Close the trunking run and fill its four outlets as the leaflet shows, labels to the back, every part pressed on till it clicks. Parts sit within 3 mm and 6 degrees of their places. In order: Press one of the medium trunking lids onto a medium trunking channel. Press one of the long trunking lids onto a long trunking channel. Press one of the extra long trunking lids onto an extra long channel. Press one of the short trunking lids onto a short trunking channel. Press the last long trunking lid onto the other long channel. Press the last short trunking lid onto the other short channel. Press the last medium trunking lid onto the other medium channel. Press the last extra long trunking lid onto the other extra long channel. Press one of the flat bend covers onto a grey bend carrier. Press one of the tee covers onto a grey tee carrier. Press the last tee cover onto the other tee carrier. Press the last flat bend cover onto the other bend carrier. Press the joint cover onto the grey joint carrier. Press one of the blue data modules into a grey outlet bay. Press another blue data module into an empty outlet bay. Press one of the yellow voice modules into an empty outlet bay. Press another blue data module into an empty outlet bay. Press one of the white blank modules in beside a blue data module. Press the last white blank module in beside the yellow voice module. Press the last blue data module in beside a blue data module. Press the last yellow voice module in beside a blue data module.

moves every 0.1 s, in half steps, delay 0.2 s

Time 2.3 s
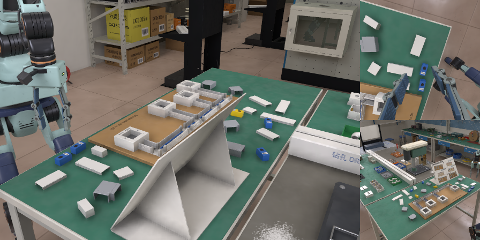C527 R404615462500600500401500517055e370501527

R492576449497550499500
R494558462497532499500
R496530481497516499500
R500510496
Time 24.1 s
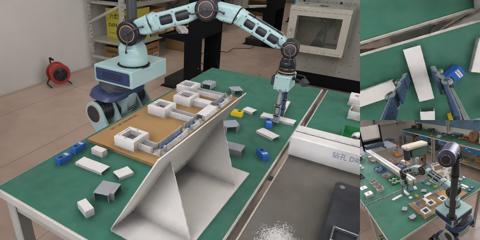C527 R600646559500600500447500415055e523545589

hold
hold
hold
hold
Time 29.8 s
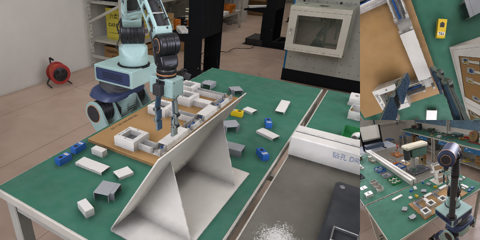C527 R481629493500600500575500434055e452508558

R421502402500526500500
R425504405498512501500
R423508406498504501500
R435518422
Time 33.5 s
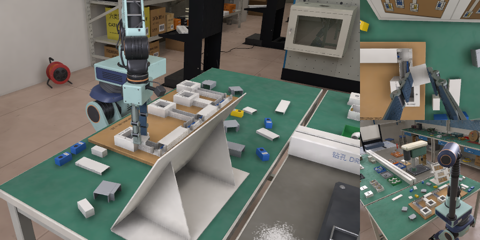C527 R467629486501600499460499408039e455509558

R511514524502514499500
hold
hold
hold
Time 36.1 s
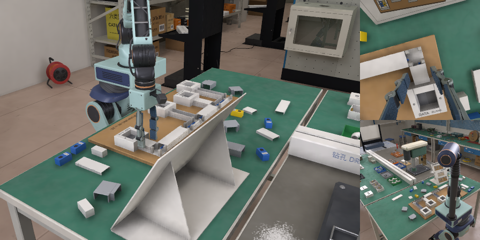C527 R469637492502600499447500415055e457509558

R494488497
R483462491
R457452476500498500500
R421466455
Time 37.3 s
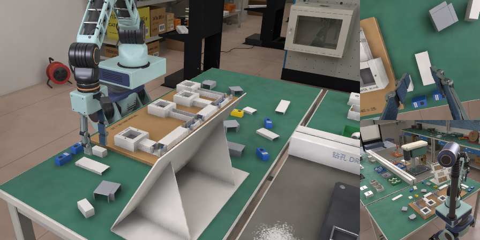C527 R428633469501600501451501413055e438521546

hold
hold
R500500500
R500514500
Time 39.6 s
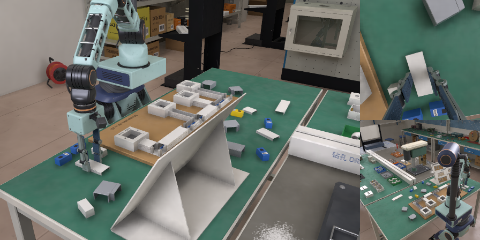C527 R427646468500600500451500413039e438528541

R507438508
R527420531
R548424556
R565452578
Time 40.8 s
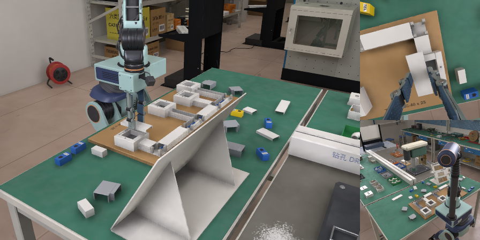C527 R463628511500600499449499414039e454497574

R580500595502502499500
R581500597
R580500595
R578500596
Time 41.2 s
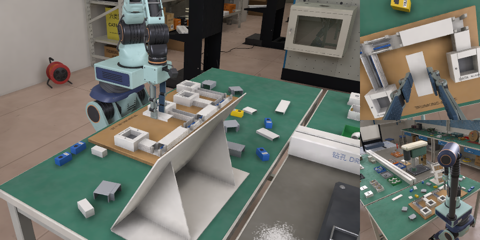C527 R481628532500600499448499414039e459492586

R576502592
R560510572
R539518547502502499500
R519514521
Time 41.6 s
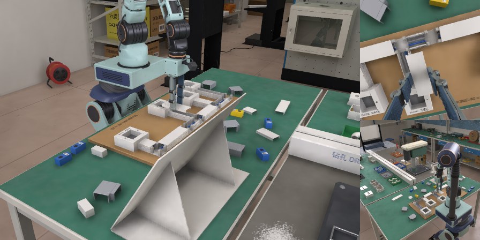C527 R497629551500600499448499414039e463490594

hold
hold
hold
hold
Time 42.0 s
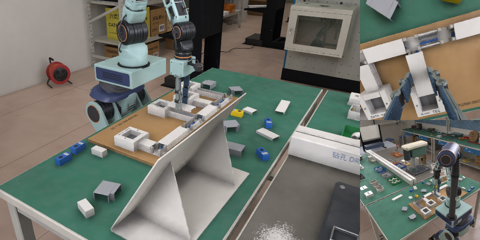C527 R499631554500600500447500415039e464491594

hold
R503506501
R505512501
R504520500
R502526499
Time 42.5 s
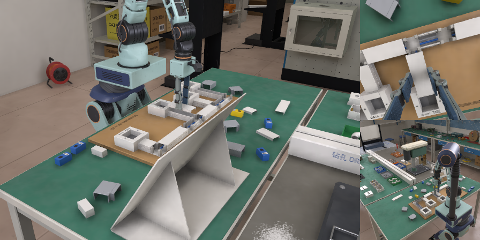C527 R500632554500600500447500415039e465491593

R498528501
R497526502
R498526501
R500524500
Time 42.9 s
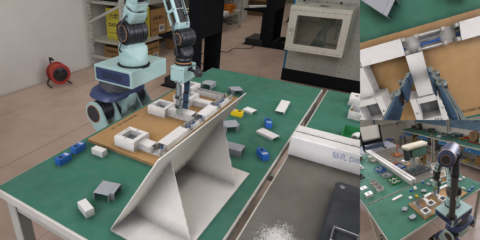C527 R499638554500600500447500415039e469494589

R500520500
hold
R500508500
R500498500
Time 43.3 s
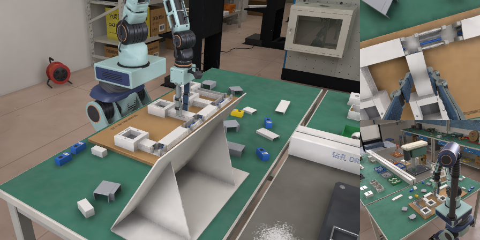C527 R500639554500600500447500415039e469494589

R500494500
hold
hold
R500494500500500500516
hold
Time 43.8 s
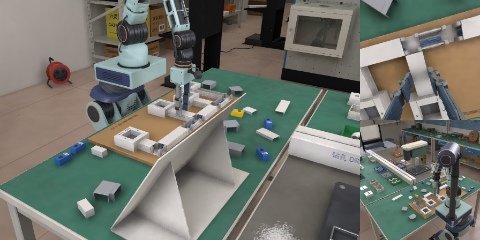C527 R500639554500600500447500415039e469494589

hold
hold
R506486503
R517460506
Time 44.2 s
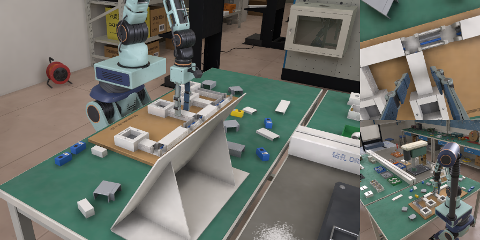C527 R500638554500600500447500415055e468493589

R548452516500504500500
R589466530500506500500
R617484539501508502500
R623496542501510502500
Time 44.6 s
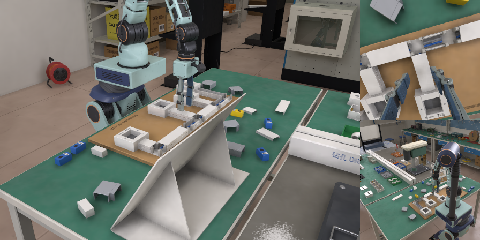C527 R507630556501600499446500416055e468492595

R625500541500512500500
R622502541499512498500
R625502541501510497500
R623500542501510497500
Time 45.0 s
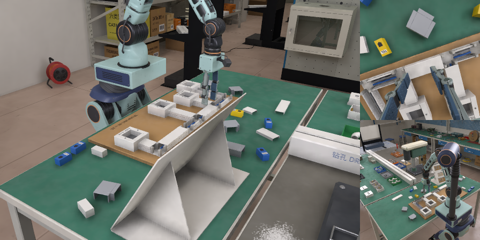C527 R534629566499600500439499421055e483497596

R622502541501510497500
R623506542499510498500
R605520534500508500500
R568536523
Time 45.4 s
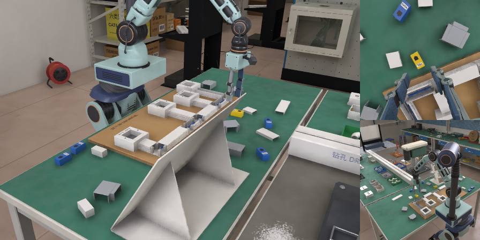C527 R561629575499600500433500425055e498506598

R535536510501502497500
R511518503
hold
hold
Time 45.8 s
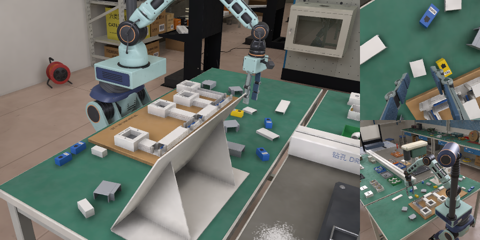C527 R574636579499600500431499428055e507514599

R500500500
R502514499
R502538499
R502550499500502500500
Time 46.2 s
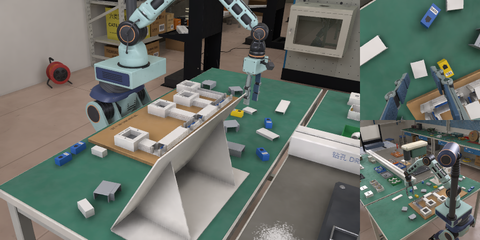C527 R574636579500600500431500428055e507514599

R500546500
R501528502
R498512501
hold
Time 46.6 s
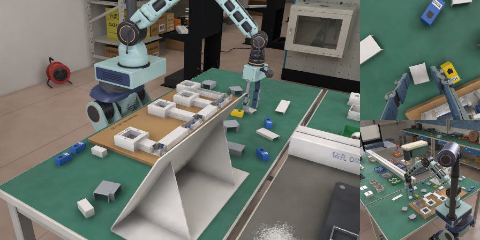C527 R574645579499600500430500428055e510519598

hold
hold
R500500500500500500473
hold
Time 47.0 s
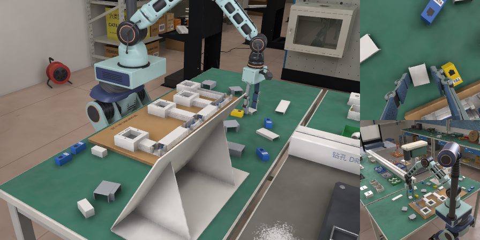C527 R574646579500600500430500428055e510518598

hold
hold
hold
hold
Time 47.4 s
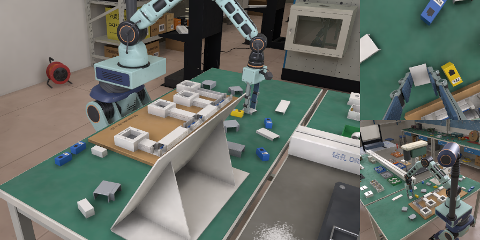C527 R574646579500600500430500428039e510518598

R499480498500502500500
R496446498500508500500
R477422483500522500500
R442422459500540500500
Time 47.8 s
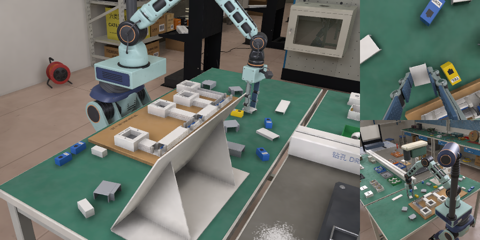C527 R574641579500600500428500430039e508515599

R411440438500554500500
R395472429501564502500
R389494423501570502500
R388502421501574502500
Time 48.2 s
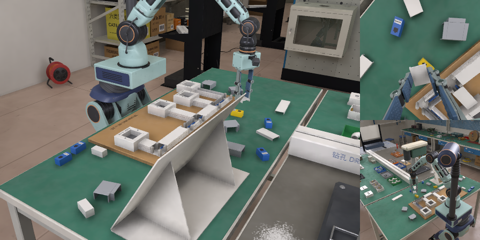C527 R557628567501600500408501461039e495504599

R387500424501574502500
R386500422499572503500
R388500421499566503500
R388500421498562501500
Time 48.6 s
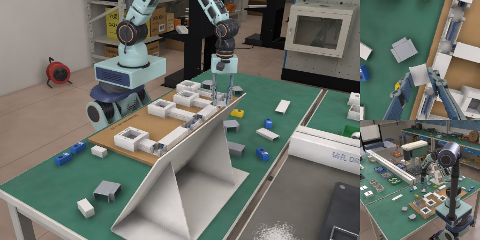C527 R532628550501600500401501516039e486499595

R404506433500548500500
R428516451501530502500
R457518469499516503500
R483510487
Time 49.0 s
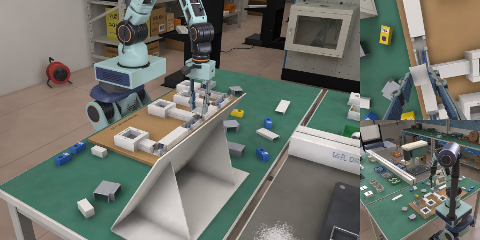C527 R512630536501600501413500550039e480498590

hold
hold
R499504503498500501500
R499510503
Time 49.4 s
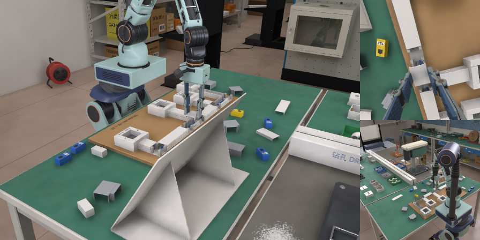C527 R510631534500600500415500552039e481499589

R500518500
R500524500
R500526500
R500528500
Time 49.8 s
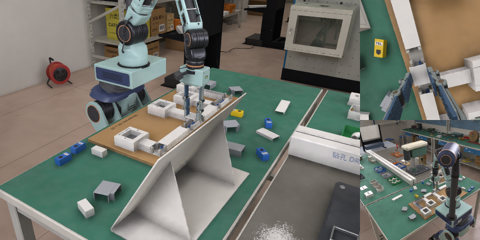C527 R509635534500600499415500552039e482500588

R500528500
R500528500499500498500
R500522500
R501520502
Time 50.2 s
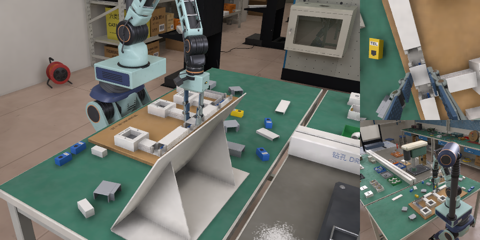C527 R509639534500600500415500552039e484502585

R501508502
R501494502
R500492500
hold
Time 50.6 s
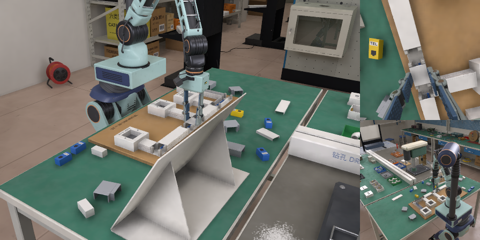C527 R509639534500600500415500552039e484502586

hold
R500492500498500501516
hold
hold
R501500502500500500500
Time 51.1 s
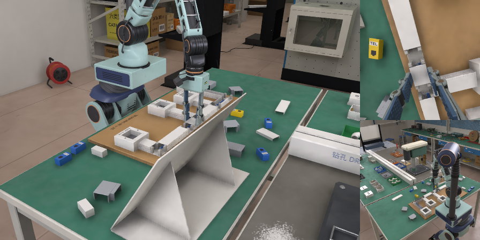C527 R509638534500600499415500552044e484501586

hold
hold
R504486500500498500500
R514462497500496500500
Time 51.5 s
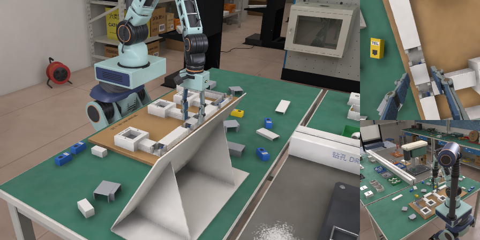C527 R509637534500600499415501552055e484501586

R544452493500484500500
R584466489500466500500
R610486487501450502500
R619496487501440502500
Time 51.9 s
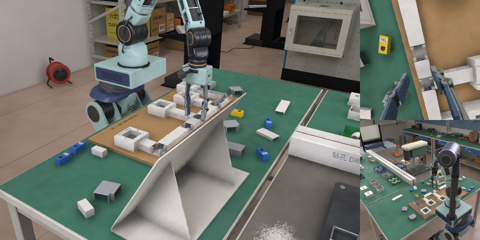C527 R516630533501600499410501544055e484500589

R623500485500436500500
R621500486501434497500
R624500487501432497500
R623500485501434497500
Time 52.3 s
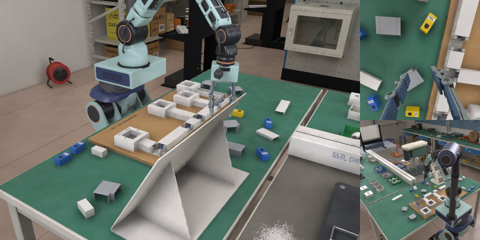C527 R542629530499600499400499501055e495510583

R623504485499436498500
R617508483499444498500
R597518488501458497500
R564536491501476497500
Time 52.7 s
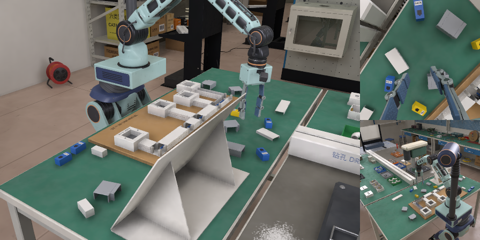C527 R569629528499600500412499453055e507527576

R532534495498490497500
R512518498498496497500
hold
hold
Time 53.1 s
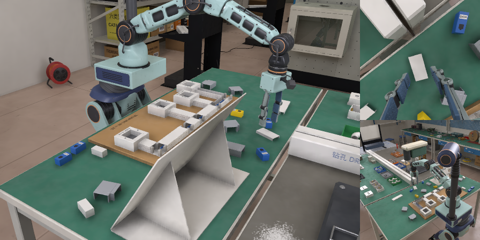C527 R581635526500600500421500439055e512538574

hold
R502526499
R502552499
R502556499
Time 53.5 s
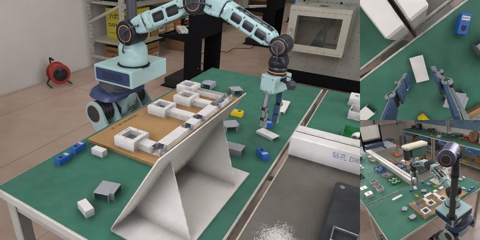C527 R581635526500600500421500439055e513538573

R500536500
R500518500
hold
hold
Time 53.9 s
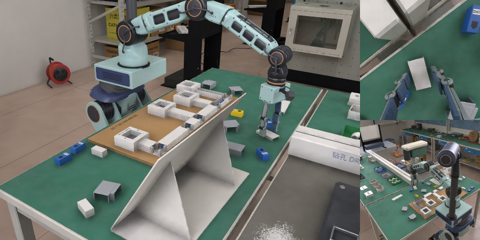C527 R581645526500600500421500439055e514543572

hold
R500500500500502500473
hold
hold
hold
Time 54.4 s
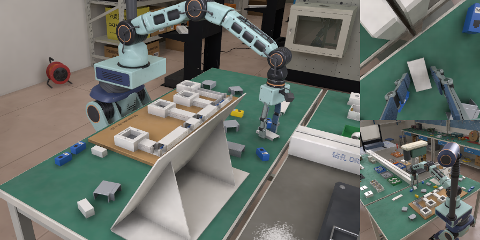C527 R581646526500600500420500439050e514543572

hold
hold
R498480501
R498448504500506500500
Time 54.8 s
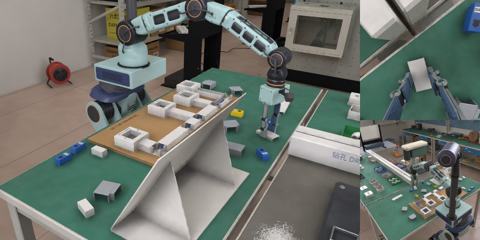C527 R581646526500600500420500439039e514543572

R487424521500518500500
R468420553501534502500
R451436583501548502500
R439468602501558502500
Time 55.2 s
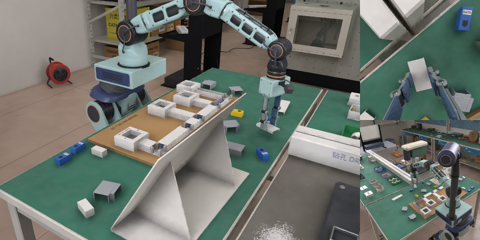C527 R579634529501600500415501447039e510530578

R431492613501564502500
R431498613501566502500
R431498613502566503500
R431500613502564503500
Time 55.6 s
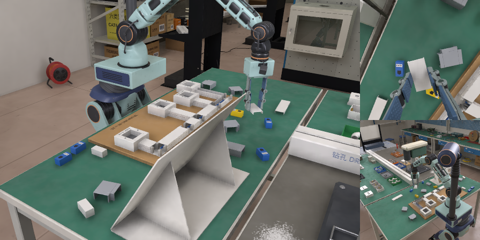C527 R566628551501600499401501489039e501510595

R433502612501560502500
R431502613501556502500
R441504594501544502500
R456514569501528502500
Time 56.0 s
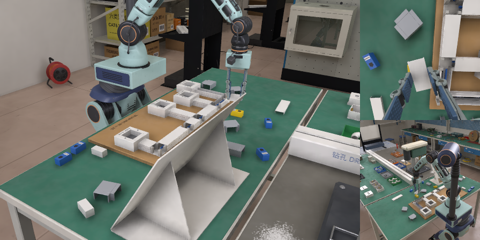C527 R551628576501600499407501536039e491499610

R474518540502514503500
R491510517
hold
hold
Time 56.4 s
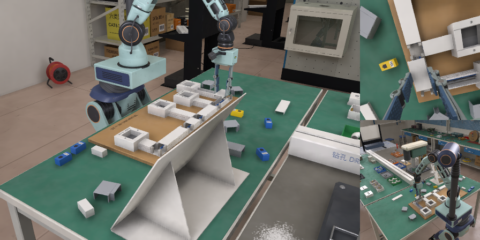C527 R543631589500600500415500553039e488497615

hold
R503506501
R503514501
R503522501499500498500
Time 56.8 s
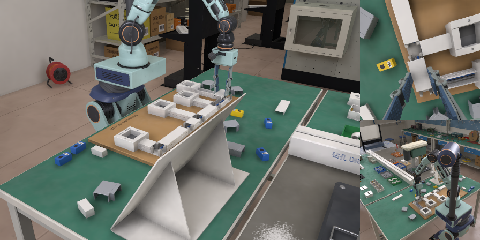C527 R543631589500600500415500553039e489497615

R501526502
R500528500
R500526500
R500526500
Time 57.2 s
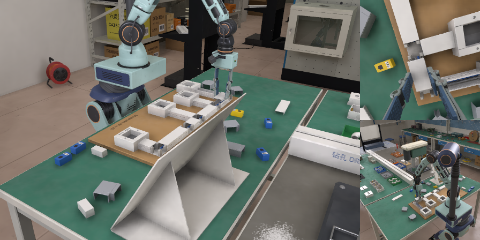C527 R543636589500600500415500553039e492500615

R500526500
R500522500
R500520500
R500508500
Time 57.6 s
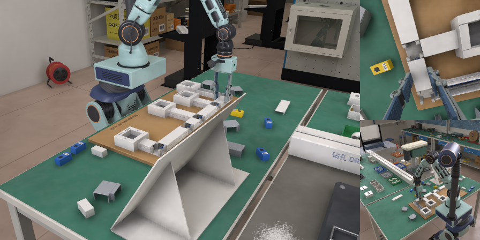C527 R543639589501600500415501552039e494500614

R500496500
R500494500
hold
hold
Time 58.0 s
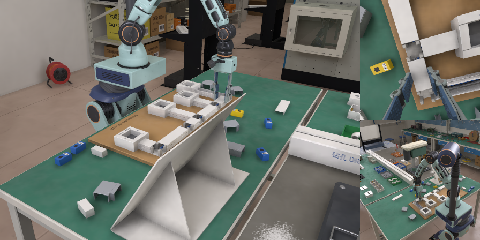C527 R543639589501600500415501552039e493500614

R500492500501500502516
hold
R500496500
hold
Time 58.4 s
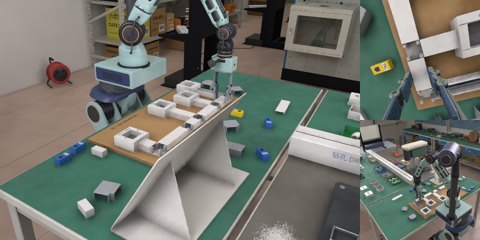C527 R543638589500600500415500552051e493500614

R505488501
R514462501
R542454501
R582464502500498500500
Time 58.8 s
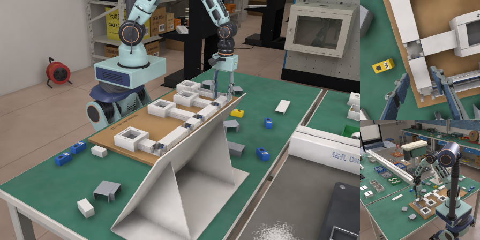C527 R545634590500600500415500553055e491499615

R611484501498496501500
R619496503500494500500
R619500503
R621500502499496498500
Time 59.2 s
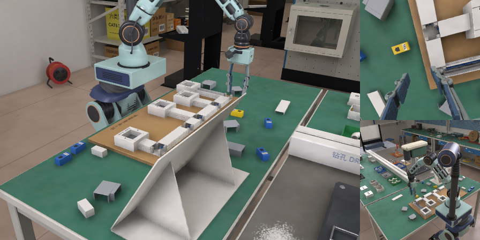C527 R566629590499600500413500550055e501506616

R622502504499494498500
R622502504
R616504501501496497500
R606506499
